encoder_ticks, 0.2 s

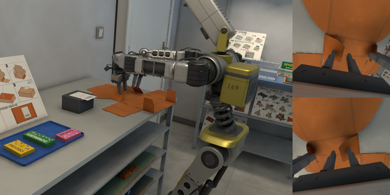R joints 83 23 -85 54 -81 79 -151, 588 -127 55, 0 29 -96, 1 -96 -29, 35. L joints 87 8 -94 48 -76 73 -142, 578 9 55, 1 -29 -96, 0 -96 29, 36. Torso joints 428. Base. Camera -392 1252 540, 52 -80 -31, -82 -57 10
2993,2306,1076,2658,1121,2948,327,35,3035,2134,974,2597,1183,2881,434,36,428,0,0,2048

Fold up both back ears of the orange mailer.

3035,2285,1012,2642,1042,2982,354,30,3071,2129,936,2601,1153,2940,459,36,428,0,0,2048
